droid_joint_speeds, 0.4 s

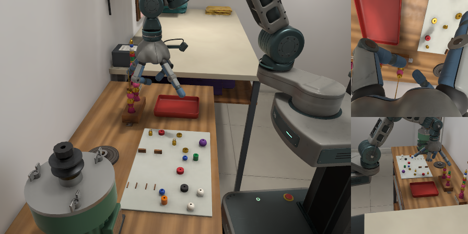R joints 57 -60 25 92 1 63 -41, 565 -122 151, 0 -1 -100, 73 68 -1, 25, tips 0 -22 127, 124 0 139, 0 22 127, -124 0 138. Torso joints 520. Base. Camera 571 719 555, -8 -84 -53, -100 9 1

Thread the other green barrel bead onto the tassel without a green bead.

[-0.07, -0.41, -0.13, 0.53, 0.00, -0.40, 0.35, 0.85, 0.000, 0.000, 0.000, 0.000, 0.000, 0.000, 0.000, 0.000, 0.000, 0.000, 0.000, 0.000, 0.000, 0.000, 0.000, 0.000]
